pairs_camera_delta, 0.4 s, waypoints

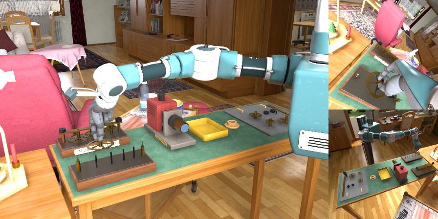R -201 81 1008, 1 95 32, -45 -29 85, 3, tips 15 36 124, 24 53 126, 6 55 125, -10 43 56, -22 41 51. Base. Camera 553, -1 -94 -34

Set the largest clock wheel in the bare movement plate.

position x=-14 y=+20 z=+1 rotation rx=+0.4 ry=-0.6 rz=+0.0 grip=-2 thumb thumb_x=-1 thumb_y=+7 thumb_z=-2 index index_x=-1 index_y=-2 index_z=-1 middle middle_x=+0 middle_y=-5 middle_z=-2 ring ring_x=+0 ring_y=+0 ring_z=+0 little little_x=+0 little_y=+0 little_z=+1
